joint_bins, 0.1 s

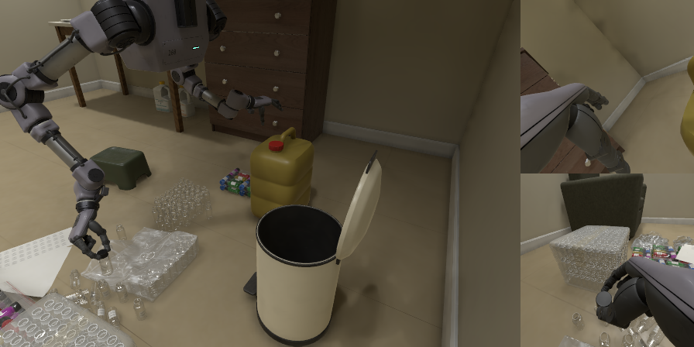R joints -60 32 103 125 42 -7, 71 -482 235, 59 3 -80, 4 -100 0, 12, tips 15 28 124, 22 65 125, 5 45 62, -12 42 56, -28 40 51. L joints -49 11 118 -69 -62 97, 207 440 406, 20 49 -85, -49 -70 -52, 96, tips 15 12 123, 26 -105 124, 5 -106 125, -16 -106 122, -40 -102 103. Torso joints 23. Base. Camera 806 -847 896, -40 77 -50, 89 46 0

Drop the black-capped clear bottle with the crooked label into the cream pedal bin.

129 132 142 141 140 117 0 128 128 128 128 128 128 128 128 128 128 128 128 128 128 128 128 127 128 128 128 128 255 128 128 128 128 128 128 128 128 128 128 128 128 128 128 128 128 128 128 128
